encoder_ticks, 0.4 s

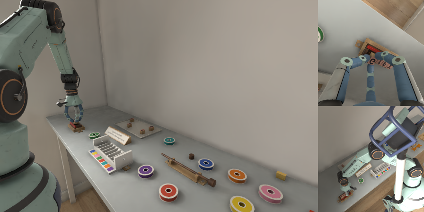R joints -62 42 92 -11 43 -22, 238 488 63, 0 -1 -100, -3 100 -1, 18, tips 0 -11 145, 18 9 146, -18 9 146. Torso joints 269. Base. Camera 48 -498 372, 62 74 -26, 76 -65 -2
1346,2530,3091,1925,2536,1795,18,0,-11,145,18,9,146,-18,9,146,269,0,0,2048

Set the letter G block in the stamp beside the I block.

1348,2531,3102,1929,2500,1787,3,0,-7,143,8,5,142,-8,5,143,269,0,0,2048
